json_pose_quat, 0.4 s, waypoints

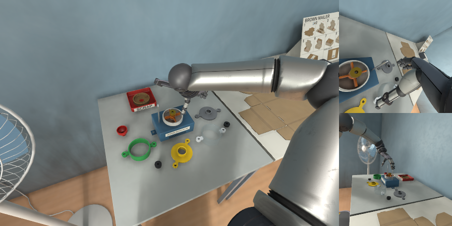R 484 -268 165, 0 0 -100, 50 -87 0, 81, tips 12 -18 99, 18 97 99, 3 98 101, -10 97 98. Base. Head -22 48. Camera 124 -32 581, 62 -26 -74, -38 -92 0
{"arm": {"position": [0.484, -0.268, 0.165], "rotation": [0.002, 0.966, 0.259, -0.001], "gripper": 0.081, "thumb": [0.012, -0.018, 0.099], "index": [0.018, 0.097, 0.099], "middle": [0.003, 0.098, 0.101], "ring": [-0.010, 0.097, 0.098]}, "base": [0.000, 0.000, 0.000], "head": [-0.390, 0.832]}

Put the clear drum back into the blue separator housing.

{"arm": {"position": [0.439, -0.307, 0.116], "rotation": [0.001, 0.827, 0.562, 0.001], "thumb": [0.013, -0.006, 0.103], "index": [0.018, 0.089, 0.103], "middle": [0.003, 0.092, 0.102]}, "head": [-0.388, 0.832]}
